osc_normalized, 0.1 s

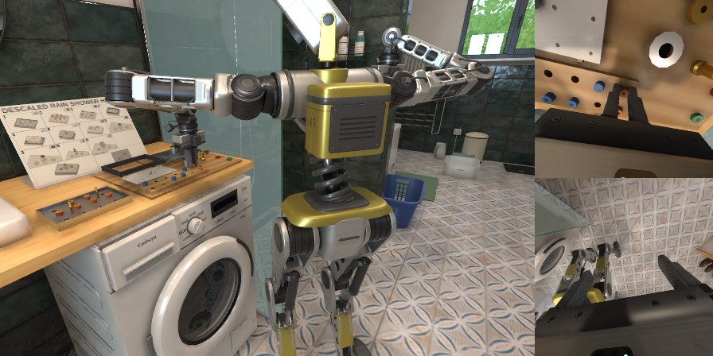R 241 -329 1130, 0 0 -100, 0 -100 0, 110. L 348 383 921, 0 0 -100, 66 -75 0, 15. Base. Camera -689 356 1257, 90 -23 -37, -25 -97 -2

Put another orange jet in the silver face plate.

[0.000, 0.000, 0.000, 0.000, 0.000, 0.000, -1.00, -0.001, -0.001, 0.012, 0.000, 0.000, 0.000, 0.99, 0.000, 0.000, 0.000]
